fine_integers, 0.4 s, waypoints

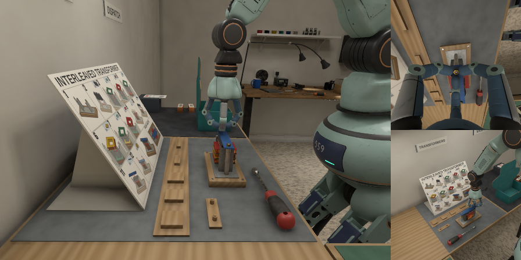R 409 20 101, 0 0 -100, -74 67 0, 13, tips 0 -15 133, 13 8 133, -13 7 133. Base. Camera 575 658 311, -13 -94 -31, -99 13 3
40911,2008,10116,-12678,28729,37,1300,0,-1455,13275,1251,765,13289,-1250,689,13292,0,0,0

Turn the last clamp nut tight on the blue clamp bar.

40838,2019,10165,-12968,28600,37,619,0,-955,13275,851,466,13289,-750,489,13292,-108,-84,0
